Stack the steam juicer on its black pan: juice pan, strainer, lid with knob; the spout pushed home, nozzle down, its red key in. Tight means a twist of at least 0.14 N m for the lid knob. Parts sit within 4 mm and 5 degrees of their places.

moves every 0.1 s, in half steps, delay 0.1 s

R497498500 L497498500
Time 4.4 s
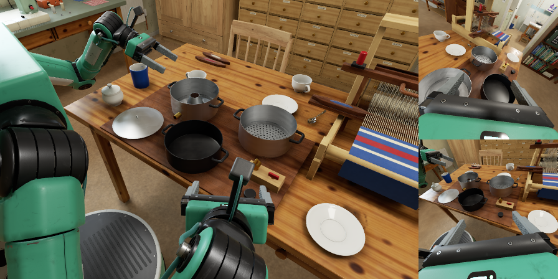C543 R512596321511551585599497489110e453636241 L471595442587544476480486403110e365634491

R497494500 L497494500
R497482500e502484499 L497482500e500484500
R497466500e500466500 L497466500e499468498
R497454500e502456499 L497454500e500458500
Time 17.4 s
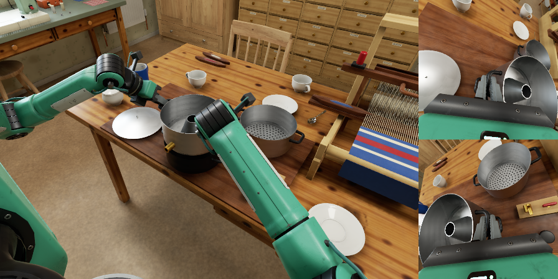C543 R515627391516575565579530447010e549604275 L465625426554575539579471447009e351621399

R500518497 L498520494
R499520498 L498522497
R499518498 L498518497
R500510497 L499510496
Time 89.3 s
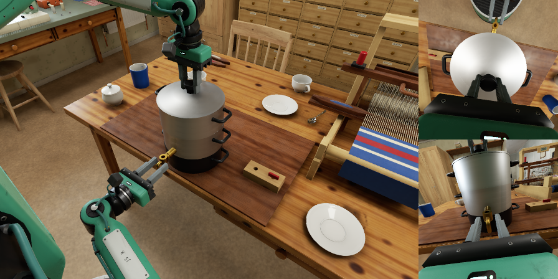C543 R466640375558500582582498442032e496646260 L489597407500600501417500556033e399529426

R473500455498500501500
R480500447497500502500
R509500446490500507500e517498460
R540498447486500511500e538490451
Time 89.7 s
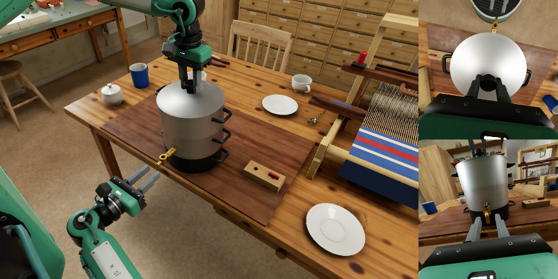C543 R462640365557503582582498443032e496647252 L489597407500600501417500556033e399529425

R570498450482500513500e555480443
R588498454481502515500e566472442
R597498466481502515500
R603496480479500516522
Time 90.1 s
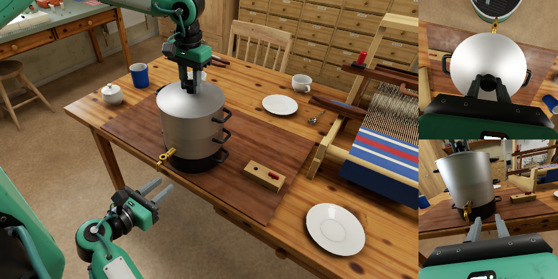C543 R478640354557520580582498443032e509641240 L489597407500600501417500556033e399529426

R604496494478500517500
R602496505479502516500
R601496514479502516500
R600498519479502516500
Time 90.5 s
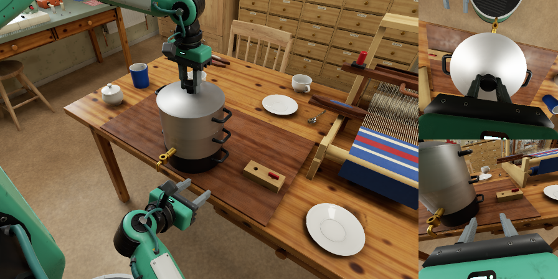C543 R501640354553539575582499442054e524632237 L489597407500600501417500556033e399529426

R601498524479502516500
R599500525480502513500
R598500526481500512500
R597502529482500513500
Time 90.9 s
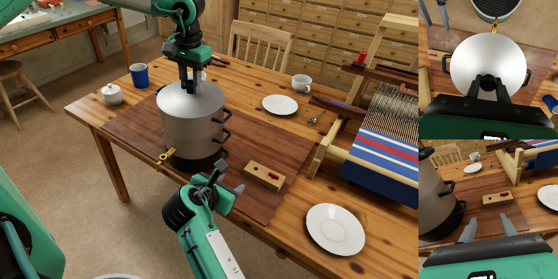C543 R523639359549556567581499441054e537622240 L489597407500600501417500556033e398529426

R593506527482502513500
R584510524484500512500
R560514520487500510500
R536512515492500506500
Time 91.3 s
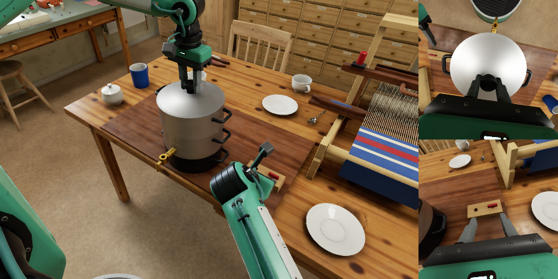C543 R543641364543568559581500441054e545614244 L489597407500600501417500556033e398529426

R514508509495500504500
R502502503
hold
hold
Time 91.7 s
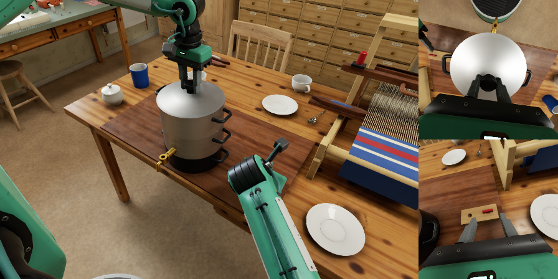C543 R546643366542571557581500441054e545613245 L489597407500600501417500556033e398529426

hold
hold
hold
R497502500
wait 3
